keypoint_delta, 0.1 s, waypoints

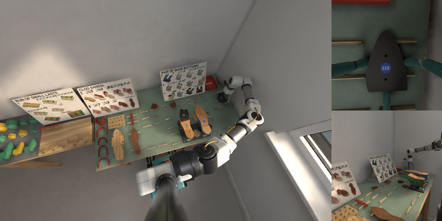R 545 1063 598, 7 100 5, 96 -5 -28, 75, tips 0 -44 200, 38 22 200, -38 22 200. Base. Camera 1879, -1 91 40, 100 1 0

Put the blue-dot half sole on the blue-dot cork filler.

R493501498505500499497499501t500500500i500499500 B500500500
